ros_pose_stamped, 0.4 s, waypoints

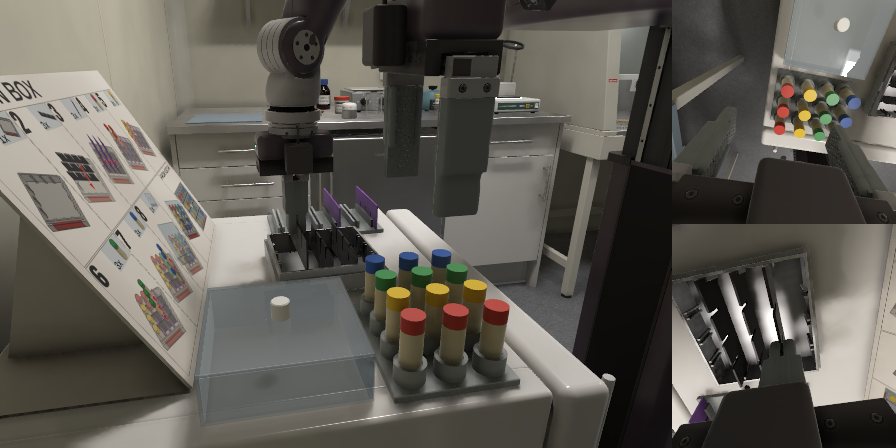R 519 30 70, 0 -1 -100, 100 6 0, 1. L 449 300 196, 0 0 -100, 0 -100 0, 94. Base. Camera 577 602 276, -18 -92 -34, -98 20 0
right_pose: {position: {x: 0.5192, y: 0.0298, z: 0.0695}, orientation: {x: 0.686, y: 0.728, z: -0.001, w: 0.003}}
right_gripper: {position: 0.0014}
left_pose: {position: {x: 0.4493, y: 0.2996, z: 0.1958}, orientation: {x: 1.000, y: 0.000, z: -0.002, w: 0.002}}
left_gripper: {position: 0.0940}
base: {forward: 0.0000, left: 0.0000, turn_left: 0.000}

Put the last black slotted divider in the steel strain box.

right_pose: {position: {x: 0.5191, y: 0.0294, z: 0.0498}, orientation: {x: 0.686, y: 0.728, z: -0.003, w: 0.003}}
right_gripper: {position: 0.0004}
left_pose: {position: {x: 0.4494, y: 0.2995, z: 0.1958}, orientation: {x: 1.000, y: 0.000, z: -0.002, w: 0.002}}
base: {forward: -0.0001, left: 0.0001, turn_left: 0.000}
